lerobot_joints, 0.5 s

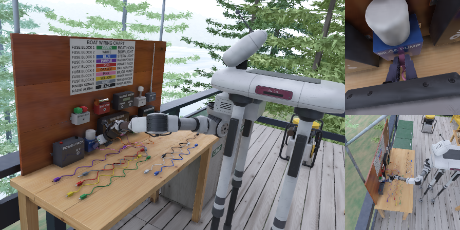R joints -67 99 112 98 121 32 -53, 878 197 53, 70 0 -71, -1 -100 -1, 13. Torso joints 624. Base. Camera -142 1242 732, 44 -85 -30, -87 -49 11
{"j1.pos": -67.2, "j2.pos": 99.2, "j3.pos": 112.0, "j4.pos": 97.6, "j5.pos": 121.2, "j6.pos": 31.7, "j7.pos": -52.7, "grip.pos": 12, "t1.pos": 623.9, "forward.pos": 0.0, "left.pos": 0.0, "turn_left.pos": 0.0}

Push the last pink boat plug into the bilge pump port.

{"j1.pos": -67.5, "j2.pos": 99.0, "j3.pos": 112.0, "j4.pos": 97.6, "j5.pos": 121.2, "j6.pos": 31.0, "j7.pos": -52.3, "grip.pos": 23, "t1.pos": 624.2, "forward.pos": -0.4, "left.pos": 0.0, "turn_left.pos": 0.0}
